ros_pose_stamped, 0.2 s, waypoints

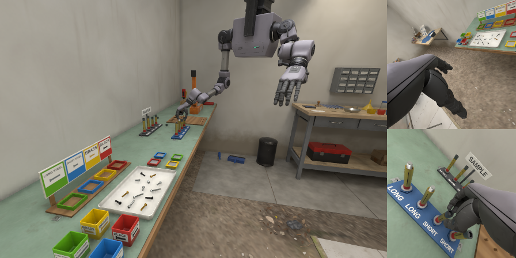R 396 -346 90, -2 0 -100, 70 -72 -2, 25, tips 15 27 124, 22 67 126, 5 67 125, -11 40 66, -27 38 59. L 592 425 353, 0 0 -100, -100 0 0, 96, tips 15 12 123, 26 -105 124, 5 -106 125, -16 -106 122, -40 -102 103. Base. Camera 1387 642 464, -72 -63 -31, -66 75 2
right_pose: {position: {x: 0.3963, y: -0.3462, z: 0.0897}, orientation: {x: -0.927, y: -0.375, z: 0.008, w: 0.005}}
right_gripper: {position: 0.0245}
right_thumb: {thumb_x: 0.0151, thumb_y: 0.0272, thumb_z: 0.1242}
right_index: {index_x: 0.0222, index_y: 0.0668, index_z: 0.1259}
right_middle: {middle_x: 0.0050, middle_y: 0.0666, middle_z: 0.1251}
right_ring: {ring_x: -0.0113, ring_y: 0.0403, ring_z: 0.0655}
right_little: {little_x: -0.0271, little_y: 0.0377, little_z: 0.0589}
left_pose: {position: {x: 0.5919, y: 0.4249, z: 0.3530}, orientation: {x: 0.707, y: -0.707, z: 0.000, w: 0.001}}
left_gripper: {position: 0.0960}
left_thumb: {thumb_x: 0.0150, thumb_y: 0.0120, thumb_z: 0.1231}
left_index: {index_x: 0.0259, index_y: -0.1054, index_z: 0.1244}
left_middle: {middle_x: 0.0050, middle_y: -0.1062, middle_z: 0.1253}
left_ring: {ring_x: -0.0161, ring_y: -0.1063, ring_z: 0.1217}
left_little: {little_x: -0.0397, little_y: -0.1020, little_z: 0.1032}
base: {forward: 0.0000, left: 0.0000, turn_left: 0.000}

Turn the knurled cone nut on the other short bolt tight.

right_pose: {position: {x: 0.3980, y: -0.3462, z: 0.0907}, orientation: {x: -0.686, y: -0.727, z: 0.002, w: 0.004}}
right_gripper: {position: 0.0246}
right_thumb: {thumb_x: 0.0151, thumb_y: 0.0268, thumb_z: 0.1242}
right_index: {index_x: 0.0222, index_y: 0.0661, index_z: 0.1259}
right_middle: {middle_x: 0.0050, middle_y: 0.0667, middle_z: 0.1251}
right_ring: {ring_x: -0.0114, ring_y: 0.0404, ring_z: 0.0657}
right_little: {little_x: -0.0275, little_y: 0.0381, little_z: 0.0582}
left_pose: {position: {x: 0.5923, y: 0.4249, z: 0.3533}, orientation: {x: 0.707, y: -0.707, z: 0.000, w: 0.000}}
left_thumb: {thumb_x: 0.0150, thumb_y: 0.0119, thumb_z: 0.1231}
base: {forward: -0.0003, left: -0.0002, turn_left: 0.000}
